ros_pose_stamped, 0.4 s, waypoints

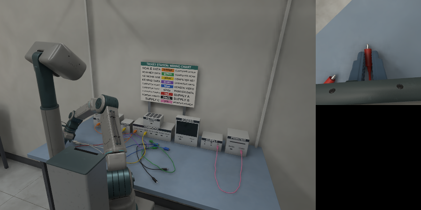R 298 559 17, -39 31 -87, 64 77 -1, 11. Base. Camera -502 -355 701, 89 30 -33, 33 -94 3
pose: {position: {x: 0.2985, y: 0.5592, z: 0.0171}, orientation: {x: -0.331, y: -0.908, z: -0.084, w: 0.244}}
gripper: {position: 0.0113}
base: {forward: 0.0000, left: 0.0000, turn_left: 0.000}

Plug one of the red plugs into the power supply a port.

pose: {position: {x: 0.2999, y: 0.5552, z: 0.0651}, orientation: {x: -0.337, y: -0.906, z: -0.085, w: 0.242}}
gripper: {position: 0.0000}
base: {forward: -0.0001, left: 0.0000, turn_left: 0.000}
